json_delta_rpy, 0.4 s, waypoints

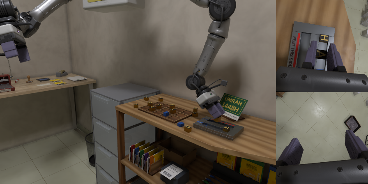R 517 -32 1203, 0 35 -94, 72 65 24, 94. L 22 591 945, 17 69 -70, 97 -24 0, 25. Camera 889 738 1260, -81 -53 -26, -55 84 0

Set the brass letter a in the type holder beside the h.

{"right": {"position": {"x": 0.0, "y": -0.2, "z": 0.1}, "rotation": {"roll": 0.0, "pitch": 0.0, "yaw": -0.1}}, "left": {"position": {"x": 13.8, "y": 19.3, "z": -10.2}, "rotation": {"roll": 0.0, "pitch": 0.1, "yaw": 1.2}, "grip": 0.00}}
